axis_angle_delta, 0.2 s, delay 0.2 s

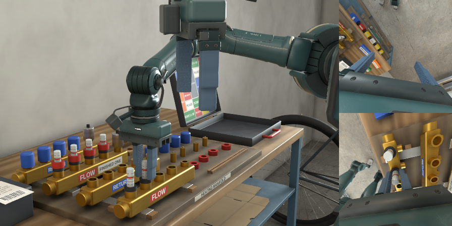R 516 -151 106, 0 0 -100, 71 -70 0, 23. L 504 230 363, 0 0 -100, 0 100 0, 110. Base. Camera 660 817 480, -20 -95 -24, -98 20 0

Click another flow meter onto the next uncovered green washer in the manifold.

right position: 0.0 0.0 0.5; rotation: -0.57 0.80 0.21 0.2
left position: 0.0 0.0 -0.1
base: 0.0 0.0 0.0
